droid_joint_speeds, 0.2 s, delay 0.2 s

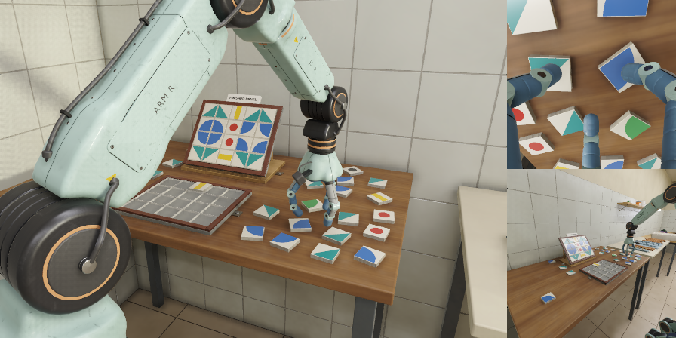R joints 0 30 92 1 48 -64, 517 0 51, 0 1 -100, 45 89 1, 66, tips 0 -41 147, 36 20 147, -36 20 146. Torso joints 237. Base. Camera -171 -405 471, 70 61 -37, 65 -76 -1

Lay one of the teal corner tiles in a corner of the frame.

[0.08, 0.05, -0.01, 0.02, -0.04, -0.05, 0.53, 0.000, 0.000, 0.000, 0.000, 0.000, 0.000, 0.000, 0.000, 0.000, 0.000, 0.000, 0.000, 0.00]
